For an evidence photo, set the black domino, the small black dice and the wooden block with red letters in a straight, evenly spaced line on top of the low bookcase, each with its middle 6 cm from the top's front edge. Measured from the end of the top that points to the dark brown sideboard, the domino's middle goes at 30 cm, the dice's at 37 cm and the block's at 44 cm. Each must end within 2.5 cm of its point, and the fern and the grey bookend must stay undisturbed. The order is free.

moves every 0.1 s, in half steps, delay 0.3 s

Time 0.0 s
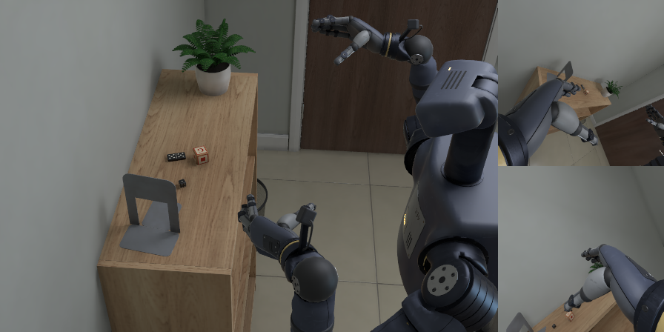C542 R542713605409519463459460582096t515488623i521606624m504606625r487607622l472604602e624790604 L510723474527523594596489475096t515512623i521394624m504394625r487393622l472396602e527789411

hold
E510503
E535512
E567523
E593532
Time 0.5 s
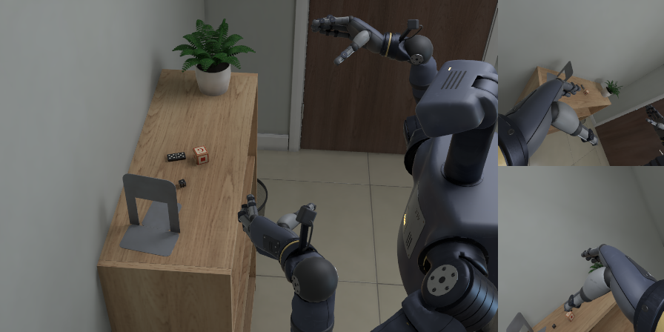C542 R542713605409519463459460582096t515488623i521606624m504606625r487607622l472604602e624790604 L510723474527523594596489475096t515512623i521394624m504394625r487393622l472396602e527789411

E601534
E588530
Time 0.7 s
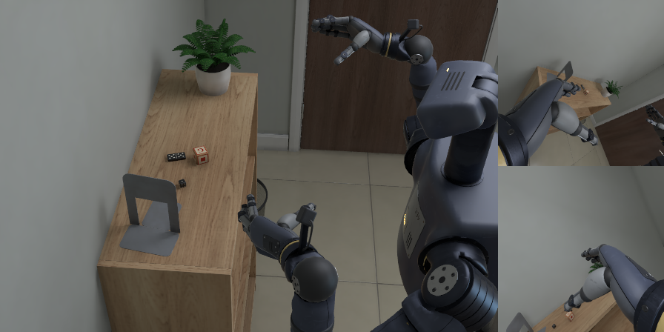C542 R542713605409519463459460582096t515488623i521606624m504606625r487607622l472604602e624790604 L510723474527523594596489475096t515512623i521394624m504394625r487393622l472396602e527789411

E558519
hold
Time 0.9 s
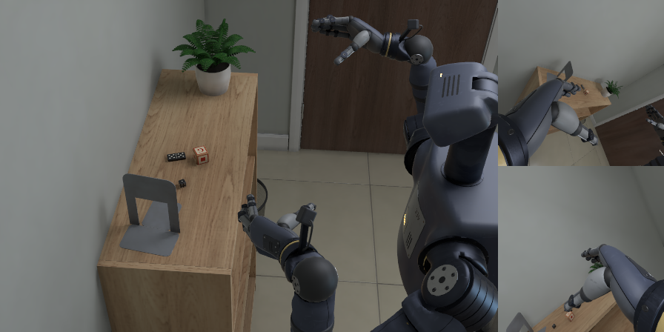C542 R542713605409519463459460582096t515488623i521606624m504606625r487607622l472604602e624790604 L510723474527523594596489475096t515512623i521394624m504394625r487393622l472396602e527789411

hold
hold
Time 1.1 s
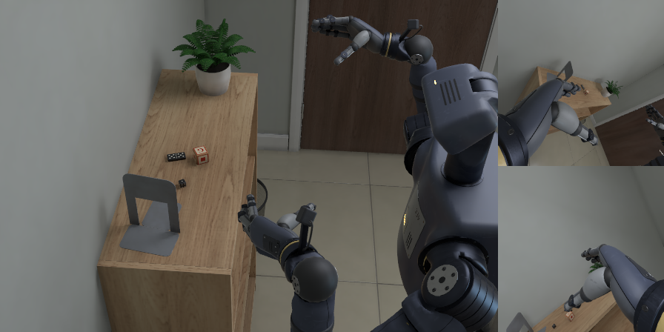C542 R542713605409519463459460582096t515488623i521606624m504606625r487607622l472604602e624790604 L510723474527523594596489475096t515512623i521394624m504394625r487393622l472396602e527789411

hold
hold
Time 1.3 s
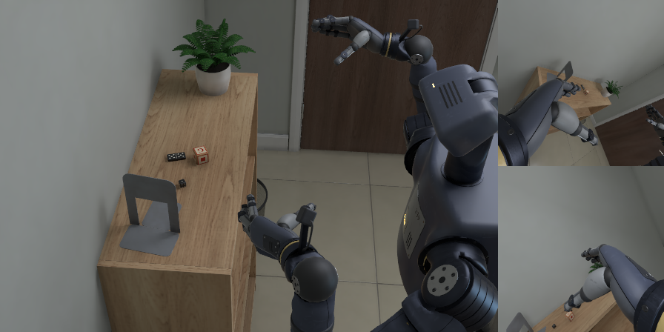C542 R542713605409519463459460582096t515488623i521606624m504606625r487607622l472604602e624790604 L510723474527523594596489475096t515512623i521394624m504394625r487393622l472396602e527789411

hold
E499500
E484499
E455496
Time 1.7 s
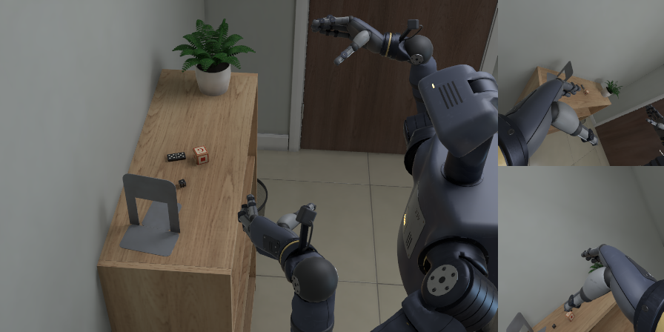C542 R542713605409519463459460582096t515488623i521606624m504606625r487607622l472604602e624790604 L510723474527523594596489475096t515512623i521394624m504394625r487393622l472396602e527789411

E422493
E398490
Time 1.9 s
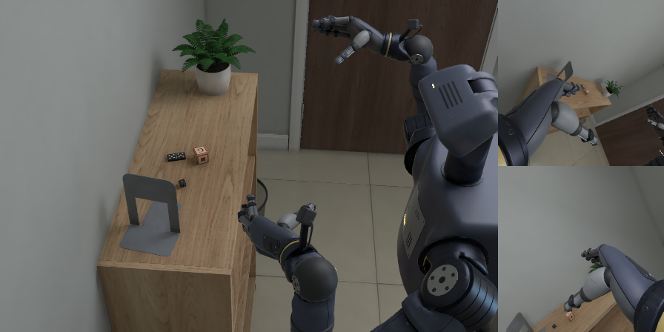C542 R542713605409519463459460582096t515488623i521606624m504606625r487607622l472604602e624790604 L510723474527523594596489475096t515512623i521394624m504394625r487393622l472396602e527789411

E391490
E405491
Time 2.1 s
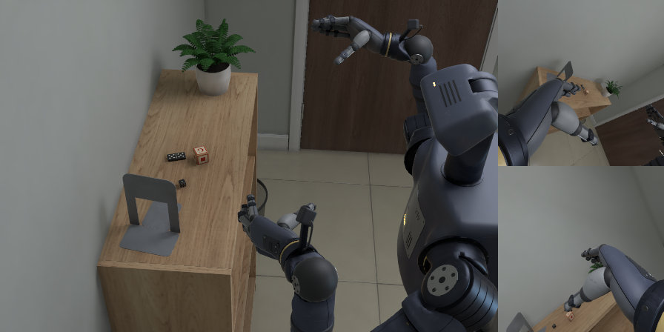C542 R542713605409519463459460582096t515488623i521606624m504606625r487607622l472604602e624790604 L510723474527523594596489475096t515512623i521394624m504394625r487393622l472396602e527789411

E437494
hold
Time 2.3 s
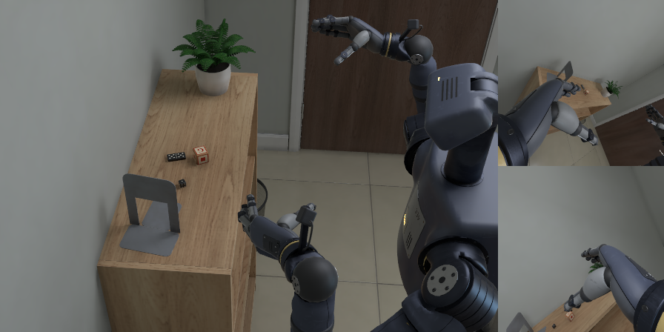C542 R542713605409519463459460582096t515488623i521606624m504606625r487607622l472604602e624790604 L510723474527523594596489475096t515512623i521394624m504394625r487393622l472396602e527789411

hold
hold
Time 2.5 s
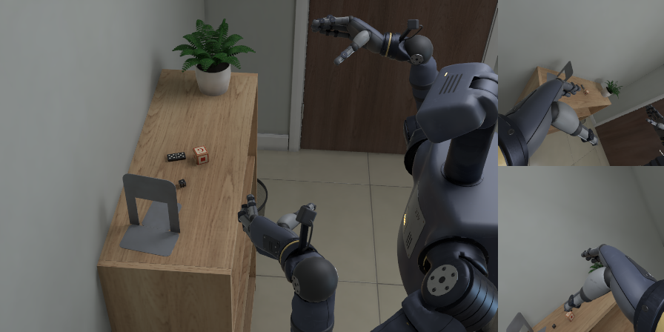C542 R542713605409519463459460582096t515488623i521606624m504606625r487607622l472604602e624790604 L510723474527523594596489475096t515512623i521394624m504394625r487393622l472396602e527789411

hold
hold
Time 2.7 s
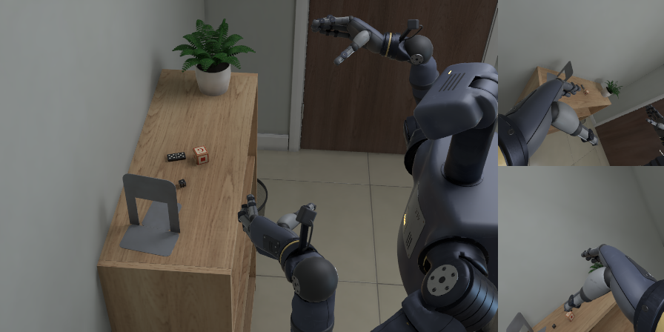C542 R542713605409519463459460582096t515488623i521606624m504606625r487607622l472604602e624790604 L510723474527523594596489475096t515512623i521394624m504394625r487393622l472396602e527789411

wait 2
Ri499500500m500496500
Ri497500500m500476497r500484501l500495502
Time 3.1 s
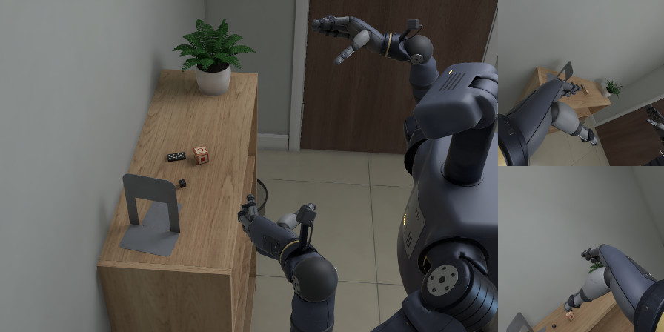C542 R542713605409519463459460582096t515488623i521606624m504606625r487607622l472604602e624790604 L510723474527523594596489475096t515512623i521394624m504394625r487393622l472396602e527789411

Ri496500500m501450480r500456492l502471507
Ri495500500m502446456r502439465l506443491
Rm502467457r503454448l507443463
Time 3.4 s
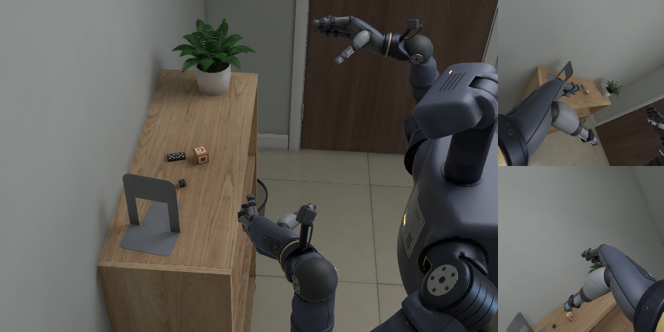C542 R542713605409519463459460582096t515488623i520606624m504603625r487606622l472604602e624790604 L510723474527523594596489475096t515512623i521394624m504394625r487393622l472396602e527789411

Rm501489475l504469455
Rm500498493l501493468
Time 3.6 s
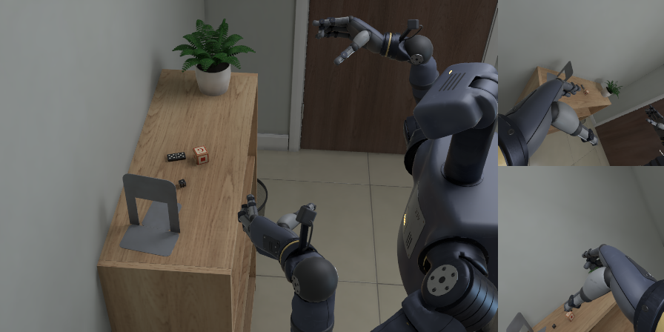C542 R542713605409519463459460582082t515488623i518605624m505565613r487573618l473584609e624790604 L510723474527523594596489475096t515512623i521394624m504394625r487393622l472396602e527789411

Rm500499495l500500490
Rr500501496l501500496
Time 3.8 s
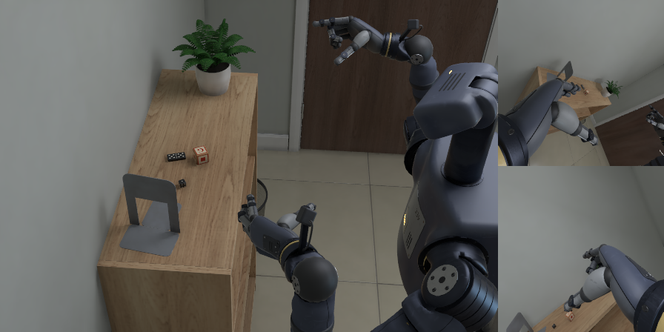C542 R542713605409519463459460582073t515488623i515605624m506546585r489543588l478545592e624790604 L510723474527523594596489475096t515512623i521394624m504394625r487393622l472396602e527789411

Rr500501496
hold
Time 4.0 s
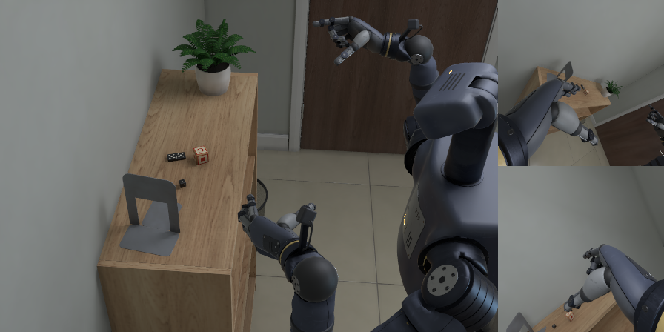C542 R542713605409519463459460582072t515488623i515605624m506544578r490540571l478539564e624790604 L510723474527523594596489475096t515512623i521394624m504394625r487393622l472396602e527789411

hold
hold
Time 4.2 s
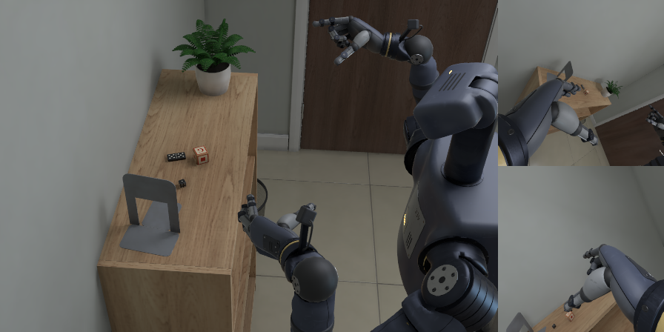C542 R542713605409519463459460582072t515488623i515605624m506544575r490540568l479538561e624790604 L510723474527523594596489475096t515512623i521394624m504394625r487393622l472396602e527789411

R471508495499502496500t500505502i500489502
R441518491498504489500t500512502i500483502
R417524487497504485500i500485501
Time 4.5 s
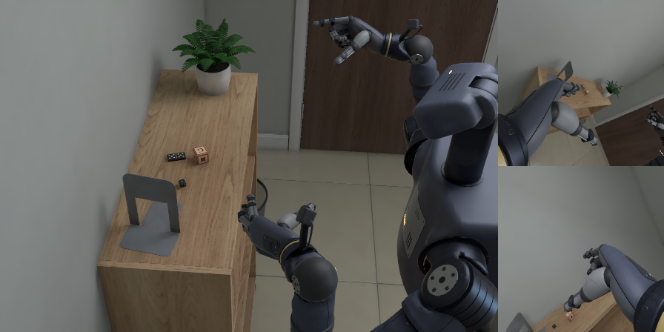C542 R542713605409519463459460582072t515488623i515605624m506544574r490540566l479539560e624790604 L510723474527523594596489475096t515512623i521394624m504394625r487393622l472396602e527789411

R404530484496504483500t500512500i500489500
R400534479495506482500t500509500i500489500
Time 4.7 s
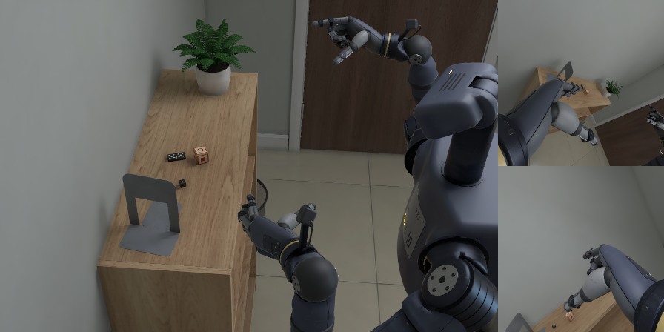C542 R540713605409520464459461582069t515489623i515602624m506544574r490540566l479539560e624789605 L510723474527523594596489475096t515512623i521394624m504394625r487393622l472396602e527789411

R403534475495508482500t500509499i500489500
R404536474495508482500t500510500i500489500e461410554
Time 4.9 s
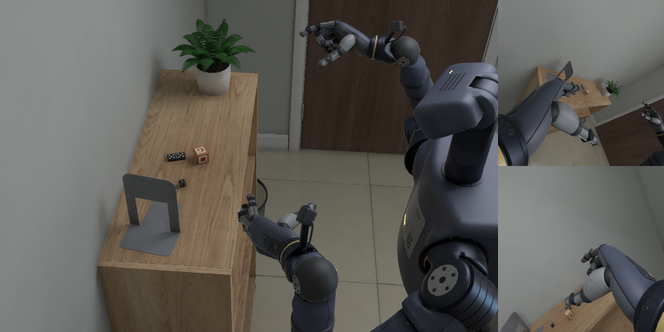C542 R531716604410525465458464583054t515498625i515590626m506544574r490540566l479539560e623785609 L510723474527523594596489475096t515512623i521394624m504394625r487393622l472396602e527789411

R404538474495508482500t500510500i500495500e455398551
R405538472496506483500t500510500i500495500e446386545
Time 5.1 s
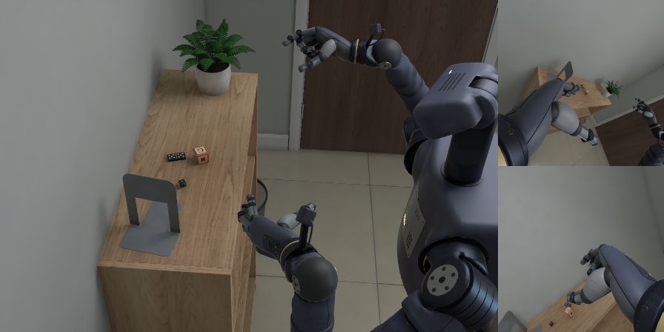C542 R520720601411530466457469584044t515504625i515583626m506544574r490540566l479539560e620778614 L509723475527523594596489475096t515512623i521394624m504394625r487393622l472396602e527789411

R405540469496506483500t500505500i500499500
R409544467495506482500t500505499i501489498m500500499r500500499l500500499
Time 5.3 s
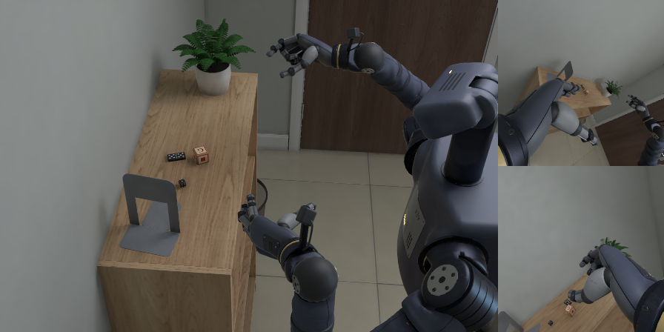C542 R509724599412536467457473586035t515510624i515576626m506544574r490540566l479539560e616768620 L510723475527523594596489475096t515512623i521394624m504394625r487393622l472396602e527789411

R410544466497508481500t500502500i500498500m500500501r499500500
R413546462497508481500t500506499i500494499m501500500r500500499
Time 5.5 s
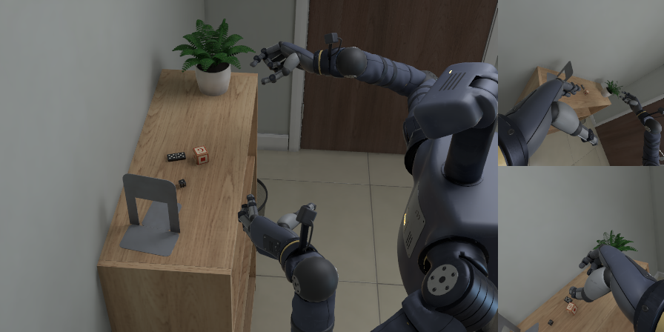C542 R499729596414541469457477587028t515516625i515574626m506543574r490540566l479539560e610756625 L510723475527523594596489475096t515512623i521394624m504394625r487393622l472396602e527789411

R417552457495506482500t501516497i501488497m500500497r500500497l500501498
R422556453495506482500t500501500i500503500m500501500r500500501l500500501e392406463
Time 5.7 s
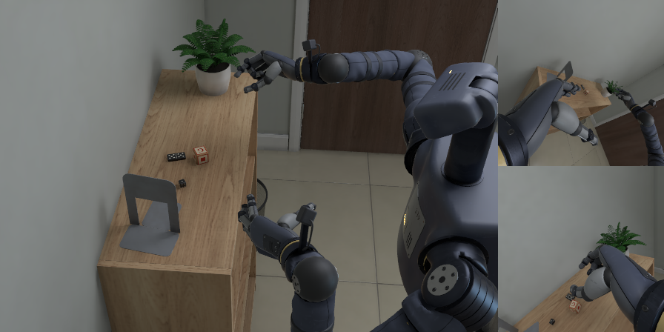C542 R489734592417546470457482589023t515519624i515571625m506543574r490540566l479539560e602742628 L510723475527523594596489475096t515512623i521394624m504394625r487393622l472396602e527789411

R429560451495506482500m500500501r500500501l500500501
R440568446495506482500m500500502
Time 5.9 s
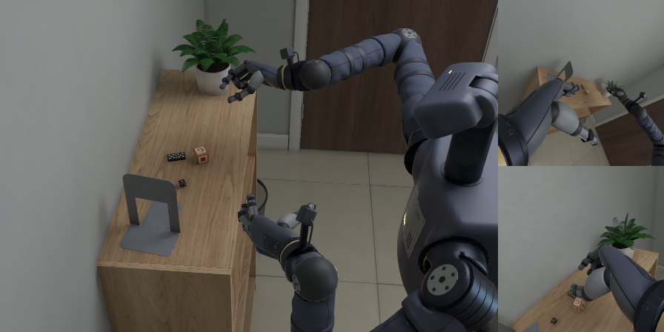C542 R479739588419552471459486590020t515521624i516569625m506543574r490540566l479539559e592726628 L510723475527523594596489475096t515512623i521394624m504394625r487393622l472396602e527789411

R457574442496506483500
R485576441496506483500
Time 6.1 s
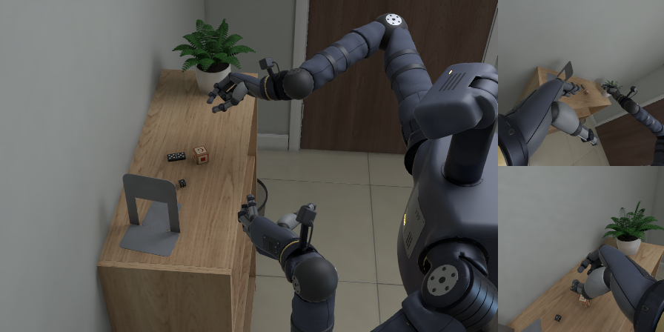C542 R471746583422557472460490591008t516530623i516562624m506544572r490540564l479539558e580715624 L510723474527523594596489475096t515512623i521394624m504394625r487393622l472396602e527789411

R511574445496504486500
R529562457
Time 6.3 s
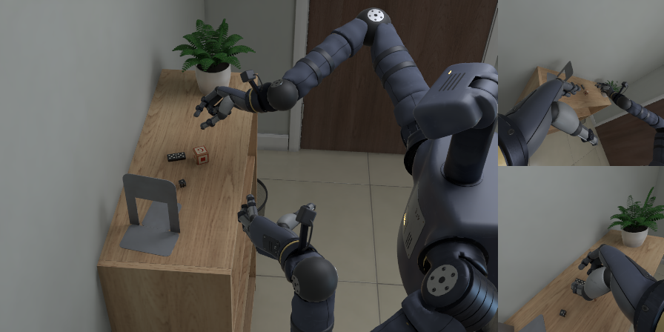C542 R464753577426561473461494592019t515523624i516571625m507544574r490540566l479539560e568710618 L509723475527523594596489475096t515512623i521394624m504394625r487393622l472396602e527789411

R535544472501500497500
R525522486
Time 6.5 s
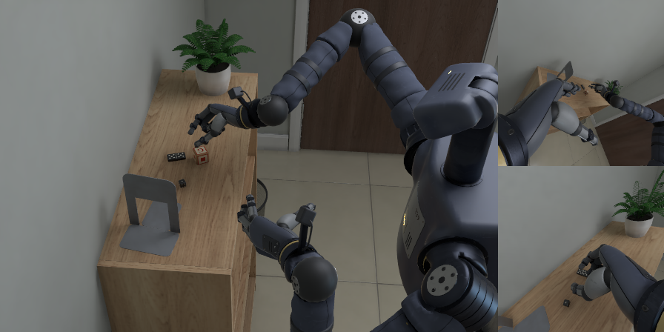C542 R462762571429566473463498593020t515522624i516571625m506544574r490540566l479539560e559708613 L509723474527523594596489475096t515512623i521394624m504394625r487393622l472396602e527789411

hold
R500502500500500500500
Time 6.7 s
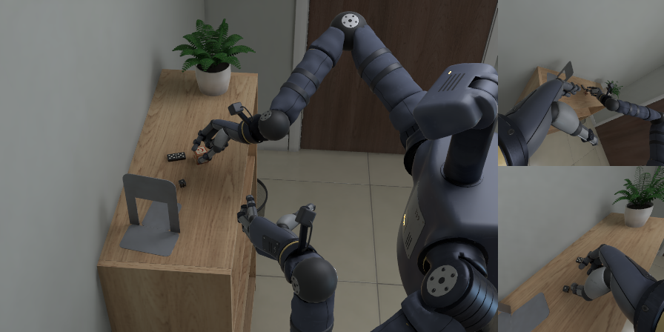C542 R465770565431567473464500593020t515522624i516571625m506544574r490540566l479539560e555709611 L509723474527523594596489475096t515512623i521394624m504394625r487393622l472396602e527789411

hold
hold
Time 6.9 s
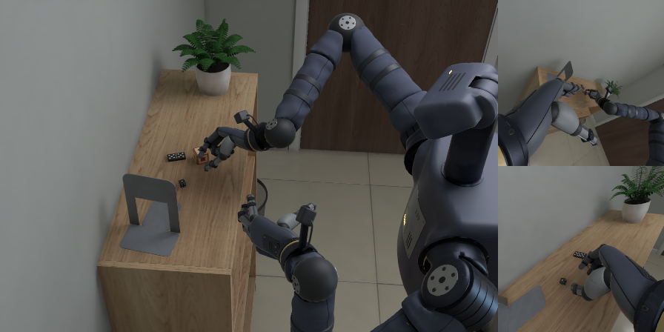C542 R468772564431568474464500593020t515522624i516571625m506544574r490540566l479539560e554709610 L510723475527523594596489475096t515512623i521394624m504394625r487393622l472396602e527789411

R478508493500498500500
R456520484500496500500
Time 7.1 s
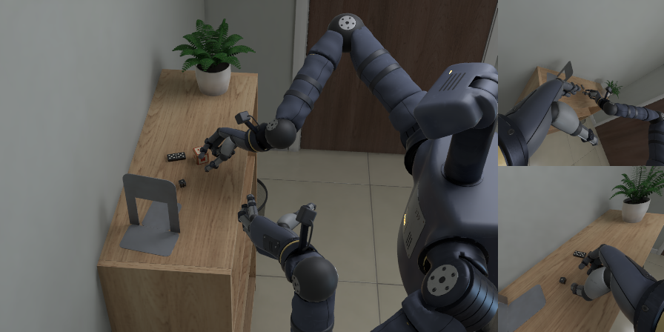C542 R468773564431568474464500593020t515522624i516571625m506544574r490540566l479539560e554710610 L510723474527523594596489475096t515512623i521394624m504394625r487393622l472396602e527789411

R450530478500494500500
R455534482500494500500
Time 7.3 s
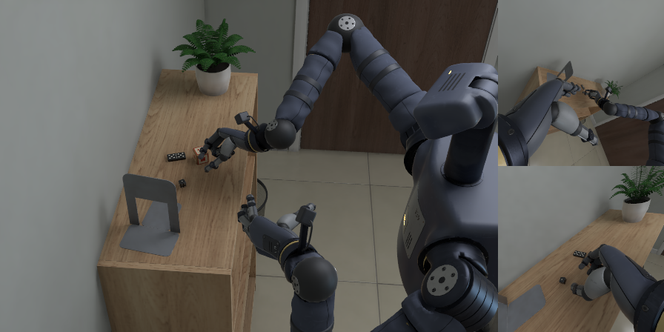C542 R468773564431568474464500593020t515522624i516571625m506544574r490540566l479539560e554710610 L509723474527523594596489475096t515512623i521394624m504394625r487393622l472396602e527789411

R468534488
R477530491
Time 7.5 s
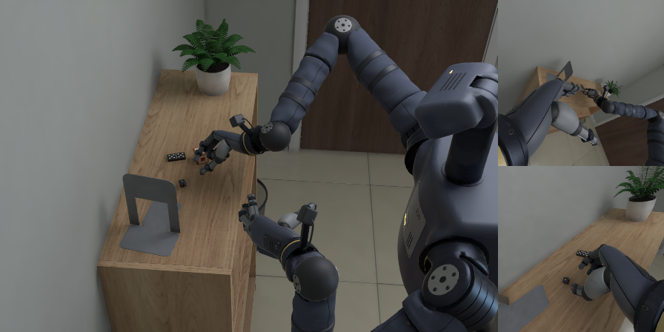C542 R463775562432568473463500593020t515522624i516571625m506544574r490540566l479539560e550710608 L510723475527523594596489475096t515512623i521394624m504394625r487393622l472396602e527789411

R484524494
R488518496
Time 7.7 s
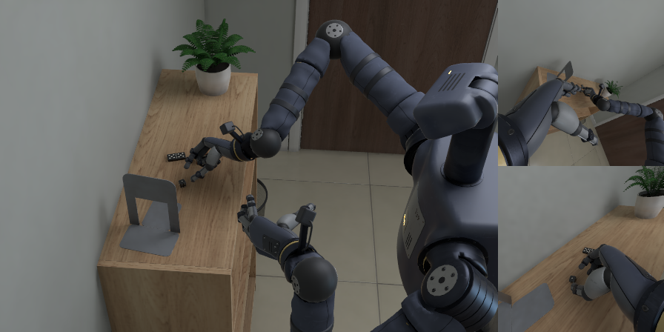C542 R458779560433568471461500592020t515522624i516571625m506544574r490540566l479539560e546712605 L509723474527523594596489475096t515512623i521394624m504394625r487393622l472396602e527789411

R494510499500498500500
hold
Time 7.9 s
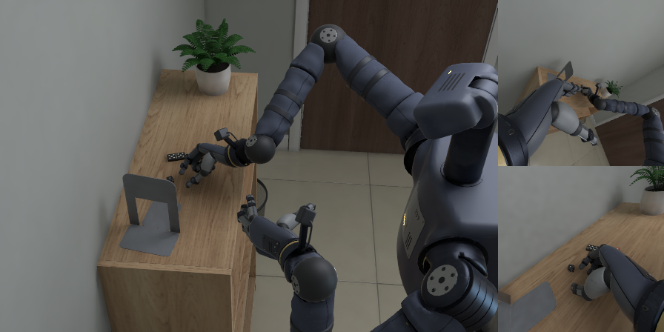C542 R455782559433568471460500592020t515522624i516571625m506544574r490540566l479539560e543714603 L509723474527523594596489475096t515512623i521394624m504394625r487393622l472396602e527789411

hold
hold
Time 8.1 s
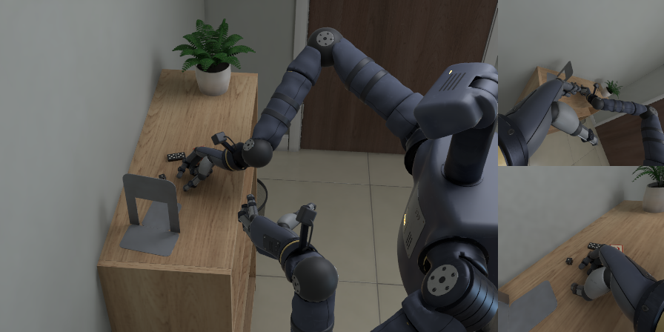C542 R454784558433568471460500592020t515522624i516571625m506544574r490540566l479539560e541715602 L510723474527523594596489475096t515512623i521394624m504394625r487393622l472396602e527789411

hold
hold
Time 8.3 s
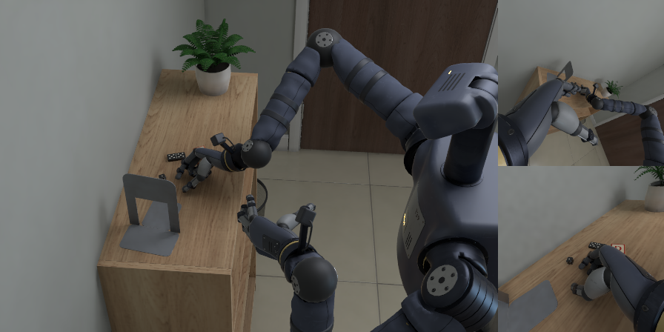C542 R453785558433568470459500591020t515522624i516571625m506544574r490540566l479539560e541715602 L509723474527523594596489475096t515512623i521394624m504394625r487393622l472396602e527789411

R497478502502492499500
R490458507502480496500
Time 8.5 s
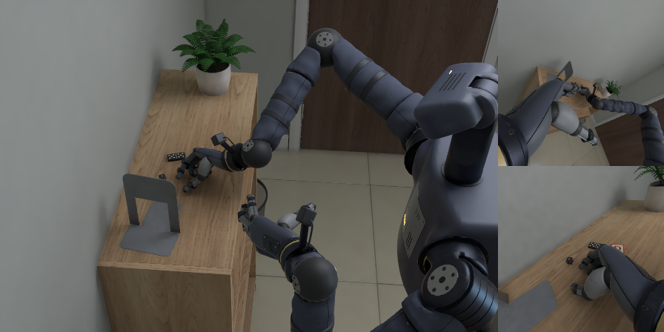C542 R454785558433568470459500591020t515522624i516571625m506544574r490540566l479539560e541715602 L510723475527523594596489475096t515512623i521394624m504394625r487393622l472396602e527789411

R478454514503472493500
R467464522504468492500
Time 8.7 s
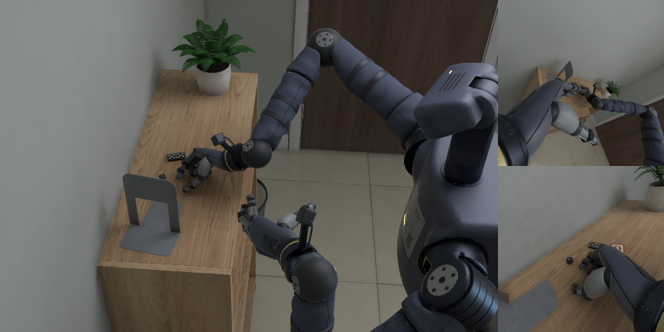C542 R454784558433568470459500591020t515522624i516571625m506544574r490540566l479539560e541715602 L509723474527523594596489475096t515512623i521394624m504394625r487393622l472396602e527789411

R456486524506466494500
R455510522504470495500
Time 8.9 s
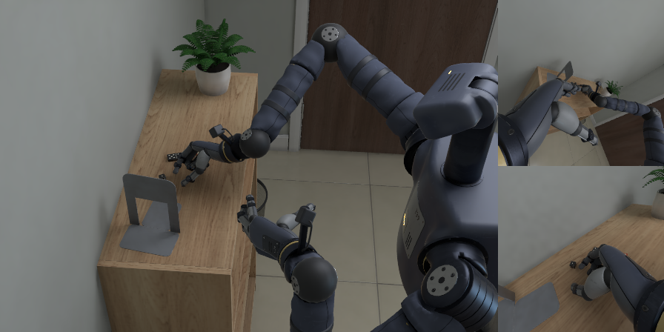C542 R452779559437570465451500587020t515522624i516571625m506544574r490540566l479539560e544713604 L509723474527523594596489475096t515512623i521394624m504394625r487393622l472396602e527789411

R464528514501482497500
R474536505
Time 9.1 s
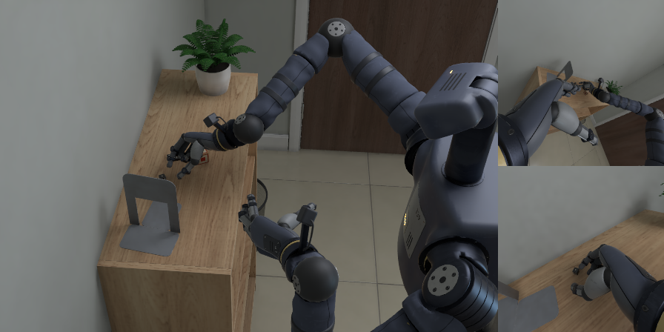C542 R449776561443571460443500582020t515522624i516571625m506544574r490540566l479539560e547710606 L510723474527523594596489475096t515512623i521394624m504394625r487393622l472396602e527789411

R484534498
R492526496501500502500
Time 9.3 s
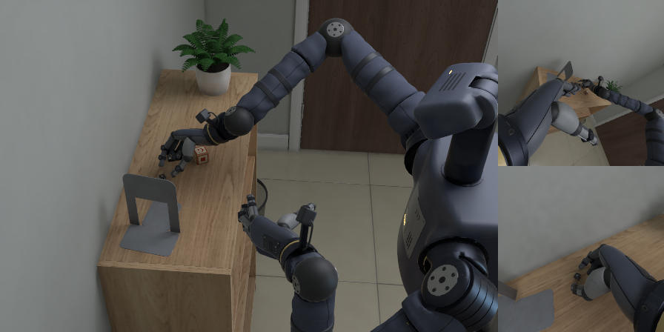C542 R443778564450573454432500574020t515522624i516571625m506544574r490540566l479539560e547710606 L509723474527523594596489475096t515512623i521394624m504394625r487393622l472396602e527789411

R499514498
R500504500
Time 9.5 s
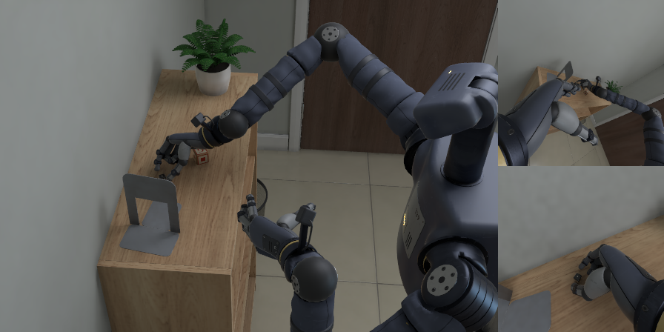C542 R441781564451573453431501573020t515522624i516571625m506544574r490540566l479539560e545713605 L509723475527523594596489475096t515512623i521394624m504394625r487393622l472396602e527789411

Ri499500500
hold
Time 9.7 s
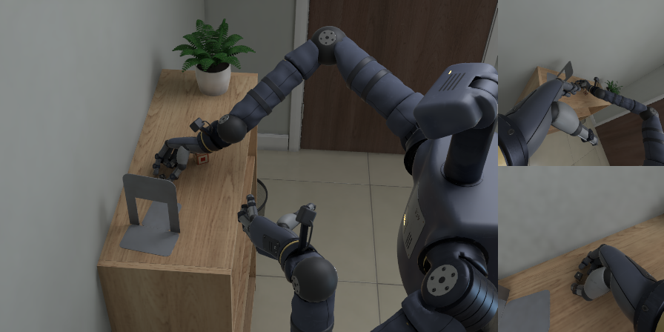C542 R440785563451573453431500572020t515522624i516571625m506544574r490540566l479539560e543715604 L509723474527523594596489475096t515512623i521394624m504394625r487393622l472396602e527789411

Rt499504500i499497500
R498502501i500496500
R497504502t499505500i500496500
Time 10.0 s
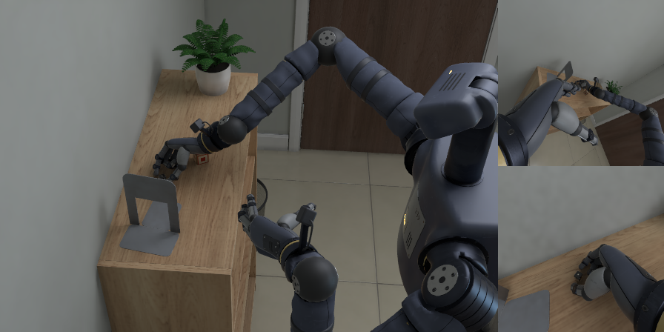C542 R440785563450573453431500573020t515522624i515572625m506544574r490540566l479539560e543715604 L510723474527523594596489475096t515512623i521394624m504394625r487393622l472396602e527789411

R497506502t499504500i500495500
Rt499504500
Rt499505500i500495500
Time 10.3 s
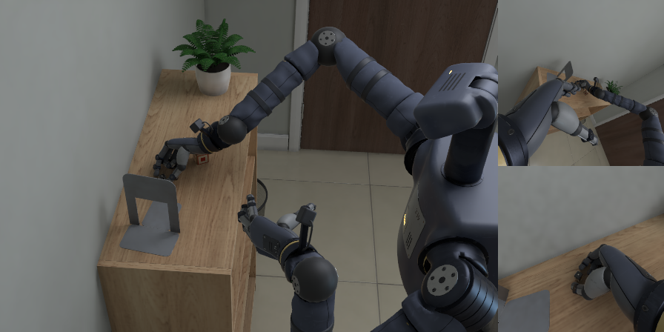C542 R440785563450573453431500573017t516524624i515569625m506544574r490540566l479539560e543715604 L510723474527523594596489475096t515512623i521394624m504394625r487393622l472396602e527789411

Rt499505500i500495500
Rt499505500i501495500
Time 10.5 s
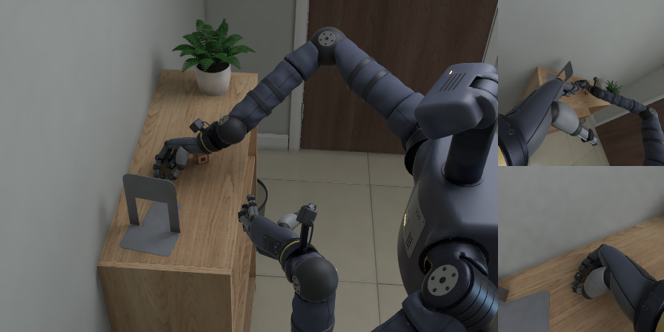C542 R440785564450573453431500573015t516526624i515567625m506544574r490540566l479539560e543716604 L510723474527523594596489475096t515512623i521394624m504394625r487393622l472396602e527789411

Rt499505500i501494500
Rt499505500i501494500
